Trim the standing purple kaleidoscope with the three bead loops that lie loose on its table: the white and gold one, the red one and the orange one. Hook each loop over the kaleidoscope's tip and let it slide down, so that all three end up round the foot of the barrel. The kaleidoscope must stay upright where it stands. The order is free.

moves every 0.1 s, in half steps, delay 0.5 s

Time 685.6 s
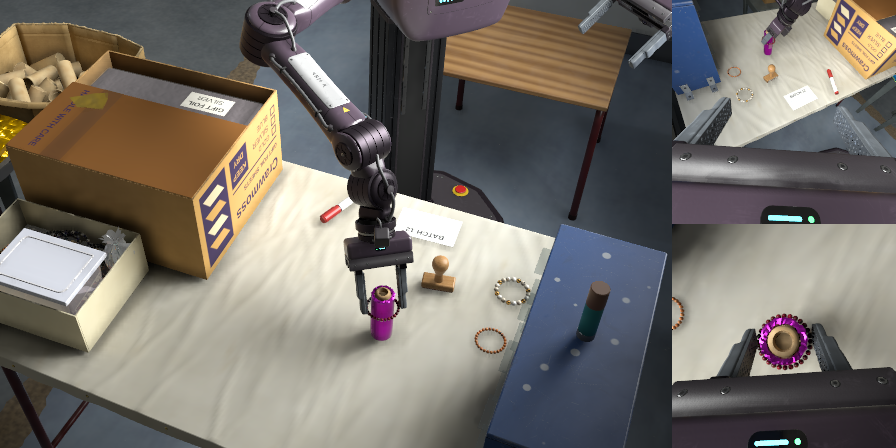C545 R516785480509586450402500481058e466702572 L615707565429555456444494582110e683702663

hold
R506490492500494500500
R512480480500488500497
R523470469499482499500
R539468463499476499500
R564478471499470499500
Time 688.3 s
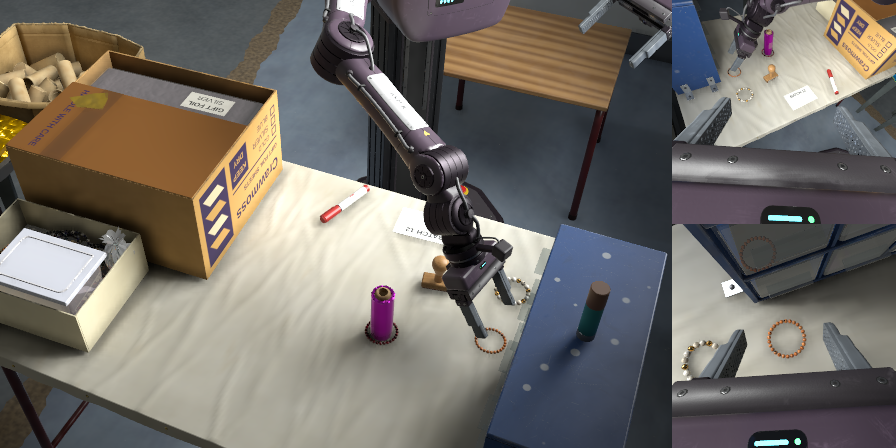C545 R565787476542585467438500422082e498705561 L616707565429555456444493582110e683702663

R500528500
R500524503
R499516504
R499506504
hold
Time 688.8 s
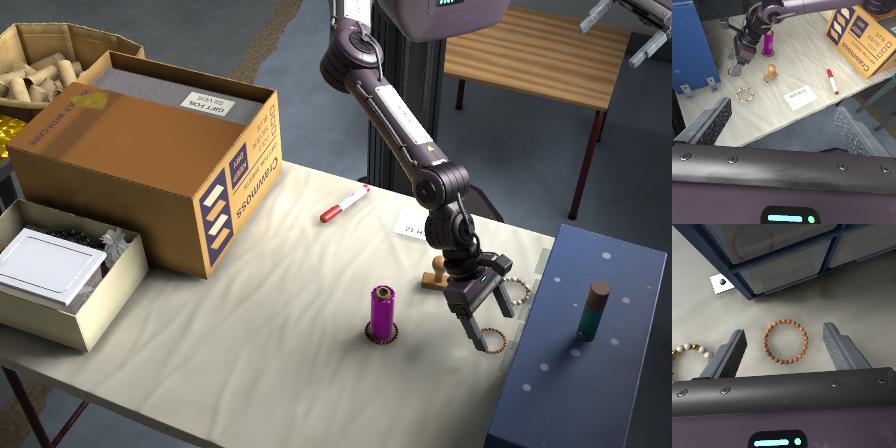C545 R566795475541585468438500421082e503710561 L616707565429555456444493582110e683702663

hold
R499498504500500500468
hold
hold
hold
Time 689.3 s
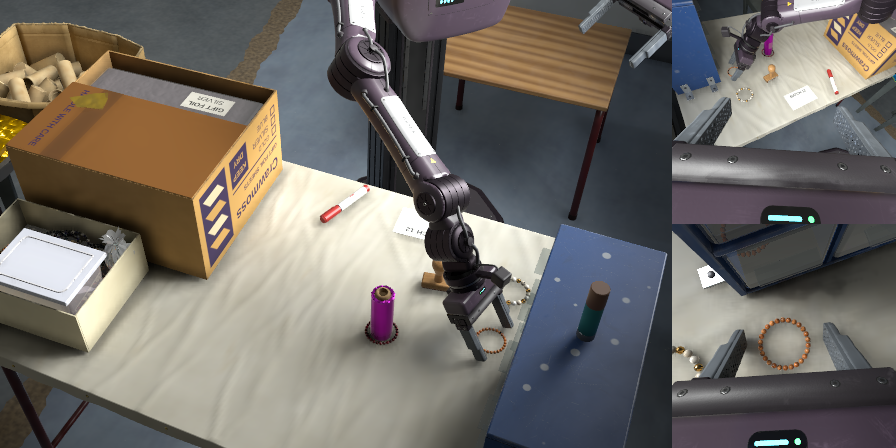C545 R566801474541585467438500422082e506714562 L615707565429555456444494582110e683702663

hold
hold
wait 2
R499498504499500499494
hold
hold
